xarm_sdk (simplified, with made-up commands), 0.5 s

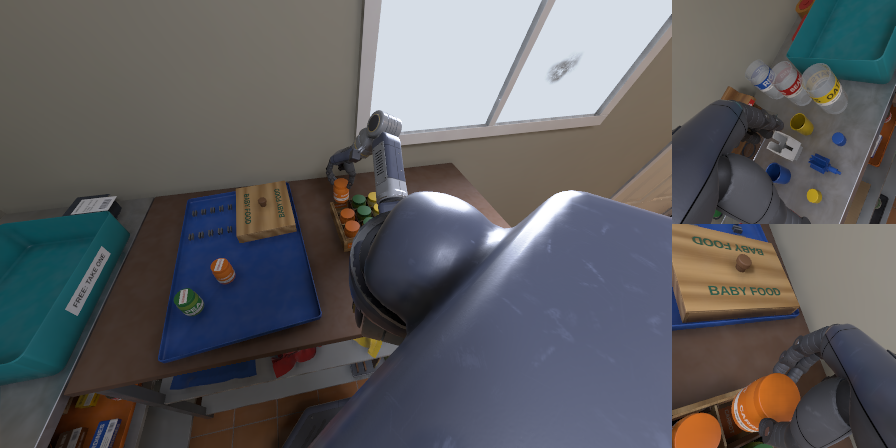R 424 -608 169, -1 1 -100, 100 5 -1, 41, tips 15 18 124, 24 74 126, 6 75 125, -10 43 56, -22 42 50. L 429 354 347, 0 0 -100, -99 -15 0, 96, tips 15 12 123, 21 -106 124, 4 -106 125, -13 -107 122, -28 -104 102. Base. Head -56 47. Camera 77 -67 663, 38 -56 -73, -83 -56 0
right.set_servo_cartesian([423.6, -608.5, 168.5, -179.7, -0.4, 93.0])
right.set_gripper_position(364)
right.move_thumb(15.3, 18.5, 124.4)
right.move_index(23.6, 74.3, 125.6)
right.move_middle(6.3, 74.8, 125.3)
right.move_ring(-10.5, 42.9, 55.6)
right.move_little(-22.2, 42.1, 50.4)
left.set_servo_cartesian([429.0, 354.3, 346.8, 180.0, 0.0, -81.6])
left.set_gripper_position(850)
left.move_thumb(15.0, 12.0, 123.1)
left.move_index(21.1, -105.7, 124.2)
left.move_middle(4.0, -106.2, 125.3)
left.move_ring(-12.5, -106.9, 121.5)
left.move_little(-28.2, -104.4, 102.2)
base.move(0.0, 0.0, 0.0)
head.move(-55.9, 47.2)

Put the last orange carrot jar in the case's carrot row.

right.set_servo_cartesian([420.1, -617.4, 158.8, -180.0, 0.0, 93.3])
right.set_gripper_position(232)
right.move_thumb(16.1, 34.6, 121.7)
right.move_index(22.6, 65.8, 124.3)
right.move_middle(6.2, 65.4, 122.9)
right.move_ring(-10.2, 42.3, 55.8)
right.move_little(-21.5, 41.2, 50.9)
left.set_servo_cartesian([429.3, 354.6, 346.5, 179.9, 0.0, -81.6])
base.move(0.1, 0.0, 0.0)
